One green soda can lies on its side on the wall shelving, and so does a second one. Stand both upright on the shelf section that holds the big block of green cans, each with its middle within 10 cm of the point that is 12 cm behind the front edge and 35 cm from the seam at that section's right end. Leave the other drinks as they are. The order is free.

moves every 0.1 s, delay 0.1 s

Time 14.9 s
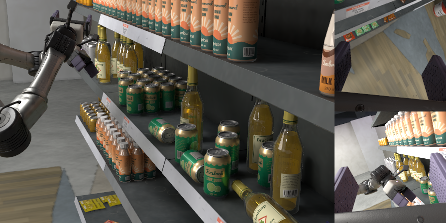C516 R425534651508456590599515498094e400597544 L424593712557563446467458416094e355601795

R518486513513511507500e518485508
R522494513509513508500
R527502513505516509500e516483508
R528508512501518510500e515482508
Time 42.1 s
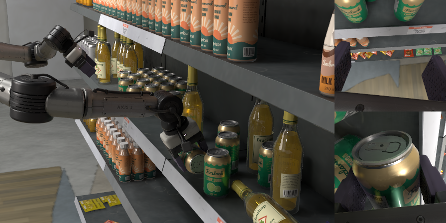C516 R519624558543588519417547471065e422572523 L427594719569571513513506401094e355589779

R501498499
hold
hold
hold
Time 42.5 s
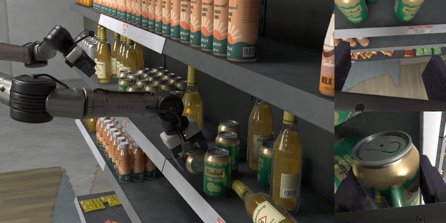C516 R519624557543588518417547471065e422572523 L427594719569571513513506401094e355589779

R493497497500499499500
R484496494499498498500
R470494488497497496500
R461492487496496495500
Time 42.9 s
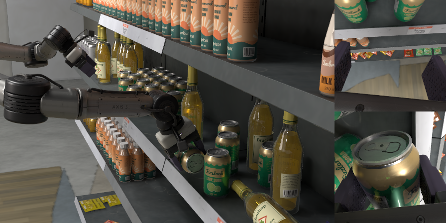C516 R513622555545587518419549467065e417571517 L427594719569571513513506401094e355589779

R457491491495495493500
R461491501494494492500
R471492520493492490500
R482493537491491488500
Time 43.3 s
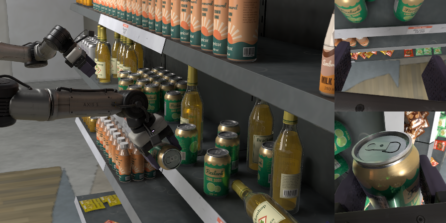C516 R498619555554583514428554457065e403569507 L427594719569571513512506401094e355589779

R490494550490490487500
R493494555490490486500e518501512
R494494557491490486500e522500515
R494493557491490486500e525502519
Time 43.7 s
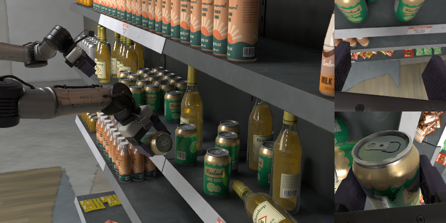C516 R494617577568573512447559440065e409570511 L427594719569571513513507401094e355589779

R493494557490490487500e527506522
R493494557490490486500
R493494558490490486500
R493493557490491486500
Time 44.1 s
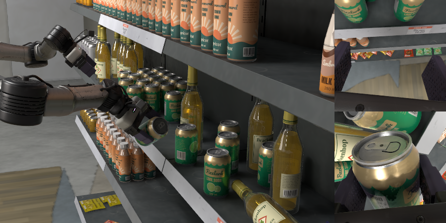C516 R491615600579560512468558425065e421573521 L427594719569571513513507401094e355589779

R493493557490491486500
R493493558490490486500
R493494558490490486500e529506544
R493494557490490486500
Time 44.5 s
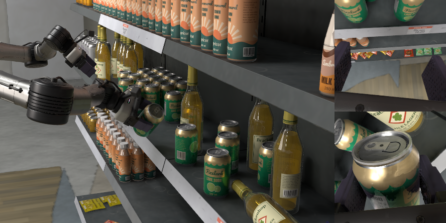C516 R488612624588545516489550414065e433576537 L427594719569571514513507401094e355589779

R493493558490490486500
R492494558490490487500
R492493558490490486500
R492493557490490486500e516501550
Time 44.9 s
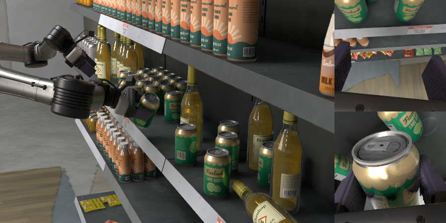C516 R485610647592530523511537408065e442579557 L427594719569571514513507401094e355589779

R492493558490490486500e514498552
R493494557490490486500e511496551
R497498553490490486500
R502503545490490486500
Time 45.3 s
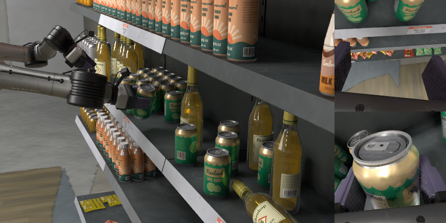C516 R482608671593515533530520407065e446578577 L427594719569571514513507401094e355589779

R510511533490491487500
R516517522491492489500
R516518512494494492500
R512516506496496495500
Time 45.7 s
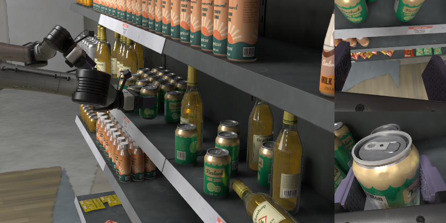C516 R487614682591505542542503409065e446581587 L427594719569571513513507401094e355589779

R507513502
R504510500
R502507500
R501505500
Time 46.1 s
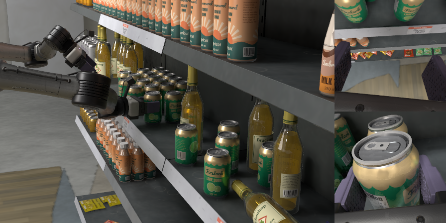C516 R489618682590504543543501410065e446583588 L427594719569571513513506401094e355589779

R501502500500500499500
hold
hold
hold
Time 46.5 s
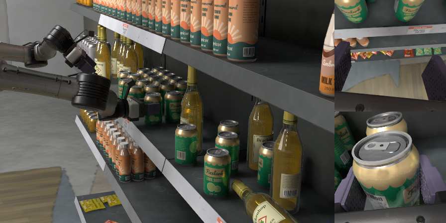C516 R489619682590504543543500410065e446584588 L427594719569571513513506401094e355589779

R500499500500500500516
hold
hold
hold
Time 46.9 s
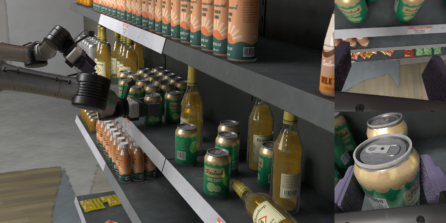C516 R489619682590503543543500410080e446584588 L427594719569571513513506401094e355589779

hold
hold
R497500499500500500507
R492498496
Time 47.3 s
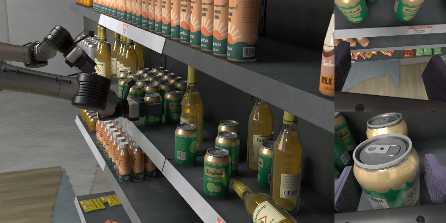C516 R489619682590503543543500410088e446584588 L427594719569571513513506401094e355589779

R484496492500500500506e501494493
R475492488
R469485486
R468477485
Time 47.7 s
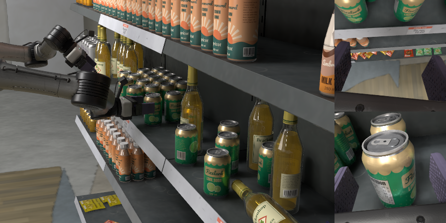C516 R479615678590504543543500410094e446581583 L427594719569571513513506401094e355589779

R469467485
R472457486
R474452487e501472488
R475452489
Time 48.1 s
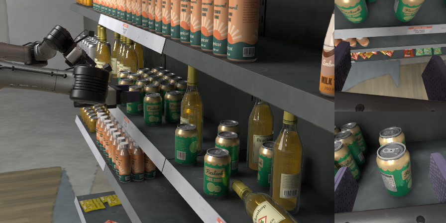C516 R467600672590504543543500410094e447573577 L427594719569571513513506401094e355589779

R479459491
R485471493
R492482496
R497492498
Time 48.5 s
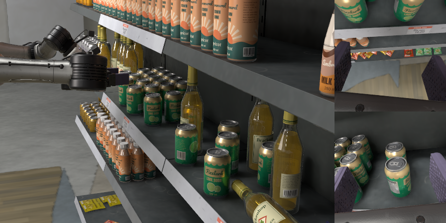C516 R461587669590504543543500410094e446566574 L427594719569571513513506401094e355589779

hold
hold
hold
hold
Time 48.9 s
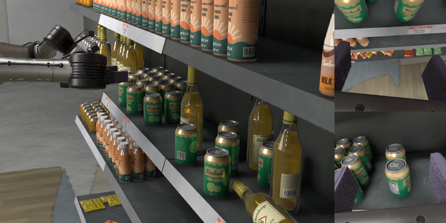C516 R461586669590503543543500410094e446566574 L427594719569571513513506401094e355589779

hold
hold
hold
hold
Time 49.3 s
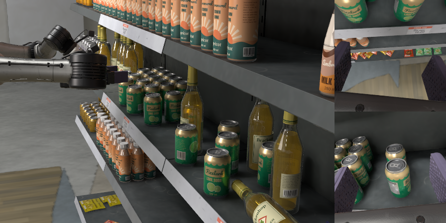C516 R461586669590503543543500410094e446566574 L427594719569571513513506401094e355589779

hold
hold
hold
hold
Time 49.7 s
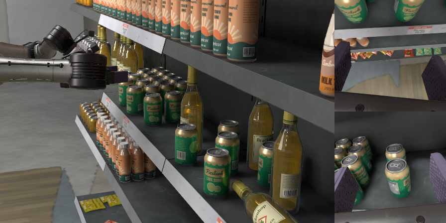C516 R461586669590503543543500410094e446566574 L427594719569571513513506401094e355589779

hold
hold
hold
hold
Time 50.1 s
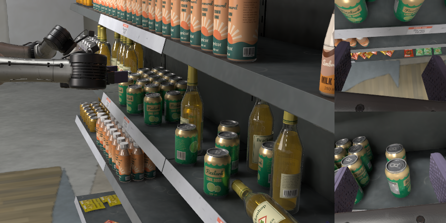C516 R461586669590503543543500410094e446566574 L427594719569571513513506401094e355589779

done
